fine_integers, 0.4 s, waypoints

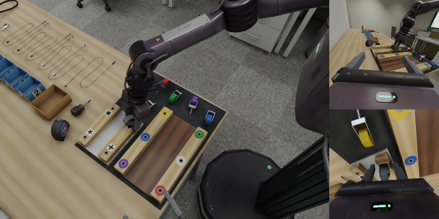R 573 128 53, 14 22 -96, -85 52 0, 54. L 378 386 145, 81 -58 -7, -57 -82 4, 110. Camera 289 469 817, 22 -48 -85, -91 -41 0
57342,12761,5329,-14187,25316,1845,5353,37829,38553,14453,19410,-5730,17848,11000

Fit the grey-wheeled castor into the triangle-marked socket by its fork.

56404,11656,11657,-14210,25319,1848,5352,37827,38556,14455,19408,-5746,17859,11000
